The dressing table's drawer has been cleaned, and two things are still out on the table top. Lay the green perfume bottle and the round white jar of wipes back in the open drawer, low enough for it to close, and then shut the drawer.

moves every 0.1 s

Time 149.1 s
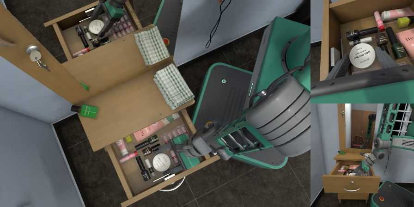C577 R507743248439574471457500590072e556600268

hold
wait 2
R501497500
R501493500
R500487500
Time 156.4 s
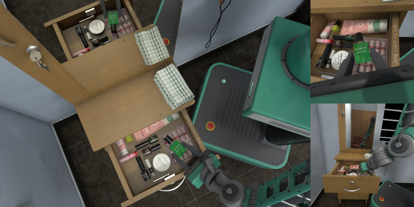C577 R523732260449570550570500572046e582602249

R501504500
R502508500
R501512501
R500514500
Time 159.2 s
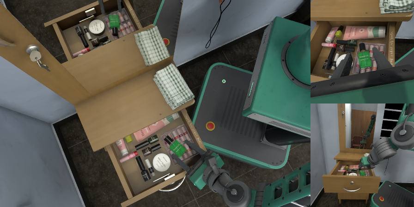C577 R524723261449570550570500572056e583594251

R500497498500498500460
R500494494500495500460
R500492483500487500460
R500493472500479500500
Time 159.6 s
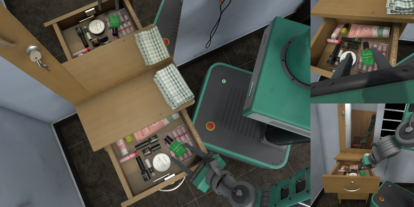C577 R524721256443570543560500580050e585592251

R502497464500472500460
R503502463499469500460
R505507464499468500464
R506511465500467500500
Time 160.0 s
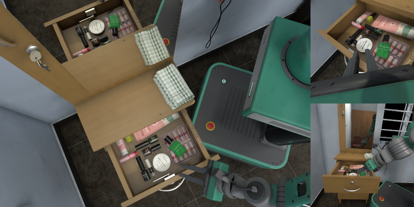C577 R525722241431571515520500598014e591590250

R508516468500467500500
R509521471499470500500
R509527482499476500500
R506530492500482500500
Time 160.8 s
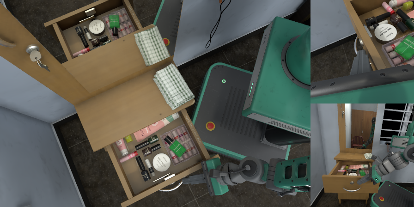C577 R528738233431570483476500597000e590602248

R496500509500502499500
R496500509500503500500
R495500512500505500500
R494500514500505500500
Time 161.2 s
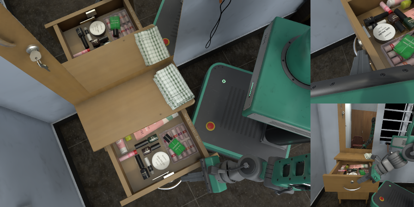C577 R527738235431571485480501598000e589602249

R493500516501506500500
R492500519501507500500
R491500522501508500500
R490500524501509501500
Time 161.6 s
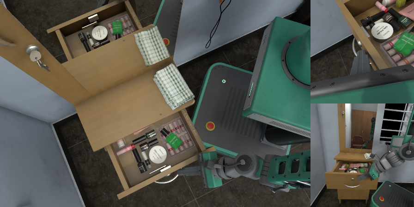C577 R524738240430571490487501599000e586602250

R490500526501510501500
R489500528501511500500
R488500532501513500500
R488500535502514500500
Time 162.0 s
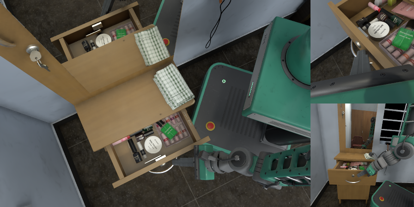C577 R519738250429570501503502600000e583602251

R487500537502514500500
R487500539501515500500
R487500539501515500500
R489500538502514500500
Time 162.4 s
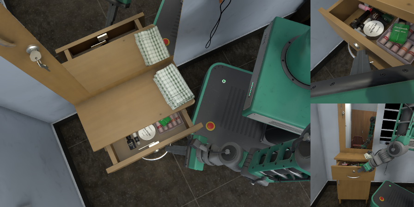C577 R512738263430570513521502598000e576602254

R490500536502514500500
R491500534502513500500
R492501531501510499500
R493501529501508499500
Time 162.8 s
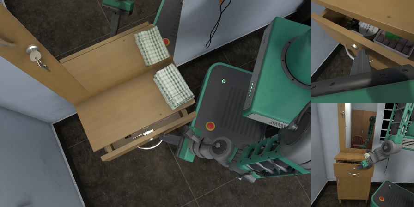C577 R508738273433571523534502594000e570602257

R495501526
R496501523502503500500
R497501521
R497500519
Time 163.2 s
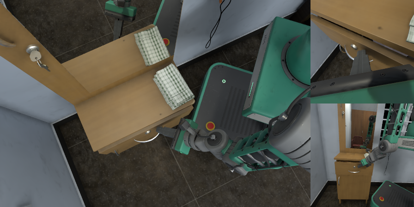C577 R505738280433570524536502593000e566602261

R498500517
R499500515
R500501513
R501501511
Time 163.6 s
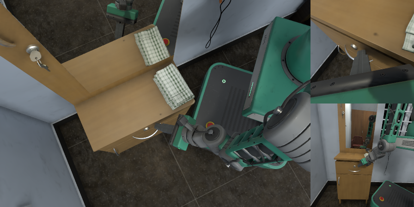C577 R503738282433571524536502593000e564602263

R501501511
R500501513
Re492501499
R499501514
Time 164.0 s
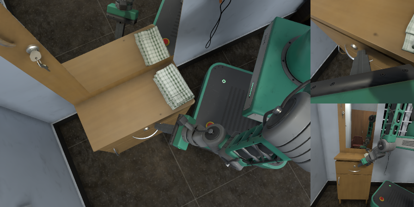C577 R503738282433571523535502593000e563602263

hold
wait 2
R499501514503503500500
hold
R499501514503503500540
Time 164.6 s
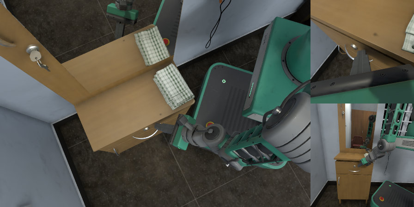C577 R503738282434571523536503593000e563601263

R501501510503503500540
R504501504503502500540
R510499491503502500540
R517496478502502500540
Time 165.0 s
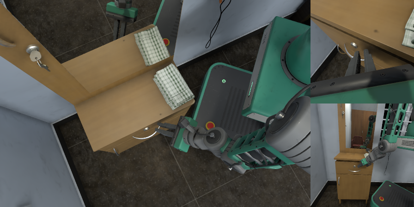C577 R506737280434571526537501593017e565602261

R520487468501501500540
R520478467501500500540
R519470470500500500540
R518467475500501500540
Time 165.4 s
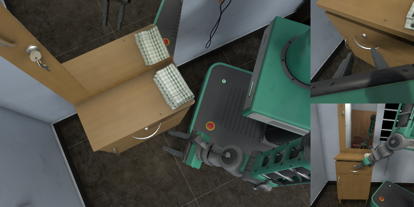C577 R514728267434570526537501593053e576595255

R514472482500501499532
R509480489
R504489494
hold
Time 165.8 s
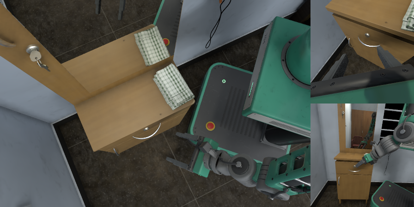C577 R518720262435571527538500593080e582587256

R500500501
hold
hold
hold
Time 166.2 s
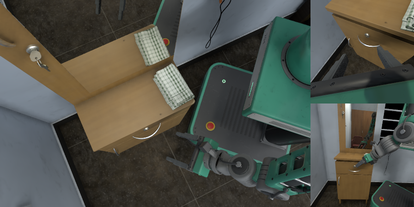C577 R518721263435571527538500592080e582587256

hold
hold
hold
hold
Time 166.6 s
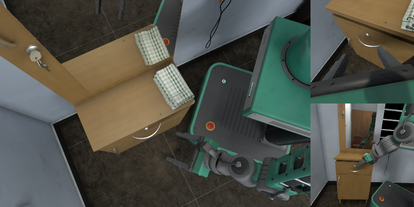C577 R518721263435571527538500592080e582587256

hold
hold
hold
hold
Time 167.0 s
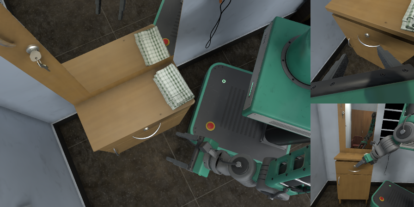C577 R518721263435571527538500592080e582587256

done
